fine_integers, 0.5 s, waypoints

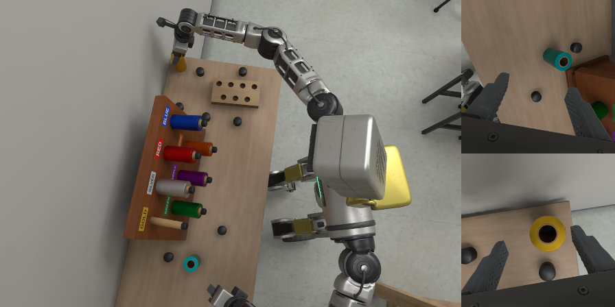R 501 -615 141, 34 -7 -94, -22 -98 0, 78. L 425 268 283, 30 -9 -95, 69 -67 28, 70. Base. Camera 373 81 1228, -3 -23 -97, -99 13 0
50145,-61537,14112,30388,-3376,5533,7771,42548,26811,28258,26766,11660,3529,6969,0,0,0

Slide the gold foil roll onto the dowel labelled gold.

50860,-62871,13831,30502,-3511,4728,7771,42537,26821,28250,26769,11661,3520,6969,-22,2,1
